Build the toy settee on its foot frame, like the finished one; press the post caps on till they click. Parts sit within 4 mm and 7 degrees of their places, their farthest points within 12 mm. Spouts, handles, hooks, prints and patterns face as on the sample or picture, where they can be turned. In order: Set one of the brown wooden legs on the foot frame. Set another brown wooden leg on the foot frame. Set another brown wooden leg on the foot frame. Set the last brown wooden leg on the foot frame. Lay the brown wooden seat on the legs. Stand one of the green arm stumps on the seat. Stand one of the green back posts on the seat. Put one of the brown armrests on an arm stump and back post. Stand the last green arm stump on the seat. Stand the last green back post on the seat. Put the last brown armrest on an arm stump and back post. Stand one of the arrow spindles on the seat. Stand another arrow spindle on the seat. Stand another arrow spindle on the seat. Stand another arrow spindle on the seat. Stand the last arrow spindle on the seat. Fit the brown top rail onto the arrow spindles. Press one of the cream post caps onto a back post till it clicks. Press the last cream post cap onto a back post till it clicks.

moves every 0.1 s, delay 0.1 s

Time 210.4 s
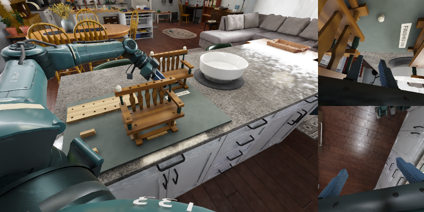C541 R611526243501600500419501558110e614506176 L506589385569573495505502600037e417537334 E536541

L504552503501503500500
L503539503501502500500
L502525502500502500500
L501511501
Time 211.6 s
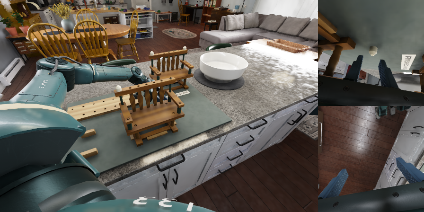C541 R611526243501600500419501558110e614506176 L508618386569572491511502599037e426547338 E536541

L500513500
L500506500
L500502501
hold
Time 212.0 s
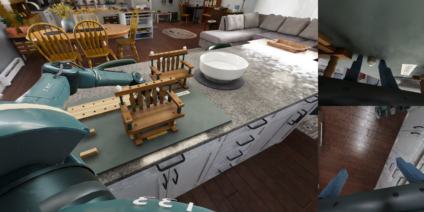C541 R611526243501600500419501558110e614506176 L508623386570571492510502599037e427550338 E536541

L500500500500500500464
hold
hold
hold
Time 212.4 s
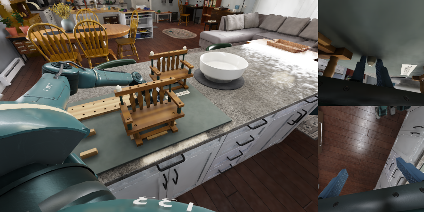C541 R611526243501600500419501558110e614506176 L508623386570571492510502599020e427551338 E536541

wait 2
L500499500
L500492500
L500484499
L500474498500501500500
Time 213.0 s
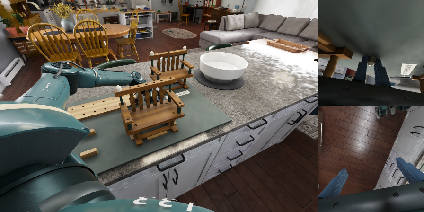C541 R611526243501600500419501558110e614506176 L508621386570571492510502599018e426550338 E536541

L501466497
L501456497
L501448495
L500443494
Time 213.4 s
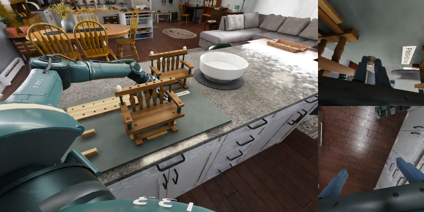C541 R611526243501600500419501558110e614506176 L508608385569571491511501599018e423545336 E536541

L501442494
L501441495e494480496
L501443495
L502447492500500500500
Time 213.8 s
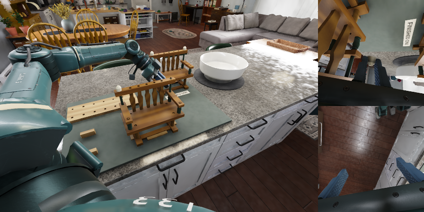C541 R611526243501600500419501558110e614506176 L508584383569572492511501599018e418537334 E536541

L503456488
L505471478
L506485470
L504495477
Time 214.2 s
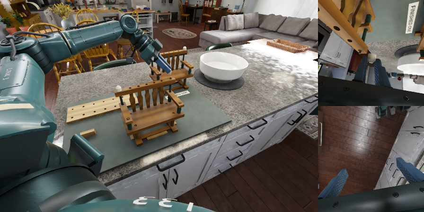C541 R611526243501600500419501558110e614506176 L510566378569572492510501599018e416533333 E536541

L502498491
hold
hold
hold
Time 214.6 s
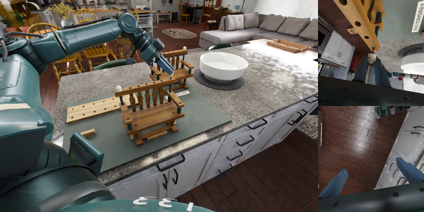C541 R611526243501600500419501558110e614506176 L511564373569572492510501599018e414533331 E536541

hold
L500502500
L500504500
L500505500
L500506500
